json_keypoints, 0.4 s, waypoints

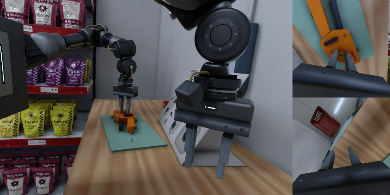R 618 -112 116, 0 0 -100, -86 51 0, 42. L 422 419 54, 0 1 -100, -93 37 0, 24. Base. Camera 503 -383 281, 2 98 -19, 100 -1 7
{"right": {"points": [618.4, -112.2, 236.2, 644.9, -127.6, 116.1, 591.7, -95.8, 116.3]}, "left": {"points": [422.2, 418.3, 173.9, 401.9, 427.1, 54.0, 442.6, 411.1, 53.9]}, "base": [0.0, 0.0, 0.000]}

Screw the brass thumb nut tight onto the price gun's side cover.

{"right": {"points": [618.9, -111.8, 235.8, 645.4, -127.3, 115.8, 592.2, -95.5, 115.9]}, "left": {"points": [423.5, 418.6, 170.9, 407.2, 429.8, 51.0, 439.1, 408.8, 50.8]}}
